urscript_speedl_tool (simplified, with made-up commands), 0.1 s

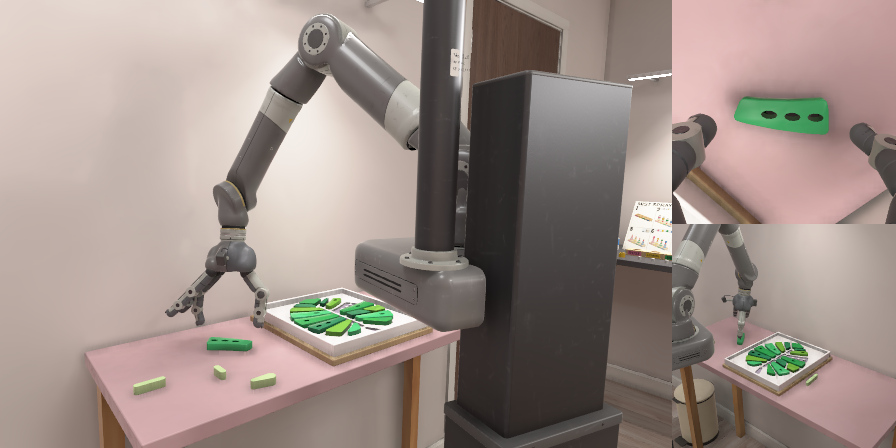R -241 336 978, -2 99 -17, -100 -1 7, 113, tips 0 -69 176, 30 124 158, 0 67 178, -30 124 158. Base. Camera 1259, 0 12 99, 100 -1 0

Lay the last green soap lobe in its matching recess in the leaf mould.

speedl(in_tool([-0.018, -0.009, 0.099, 0.00, 0.00, 0.00]), a=5)
rq_move(65)
set_thumb([0.000, 0.000, 0.000])
set_index([0.000, 0.000, 0.000])
set_middle([0.000, 0.000, 0.000])
set_ring([0.000, 0.000, 0.000])
set_base([0.000, 0.000, 0.00])
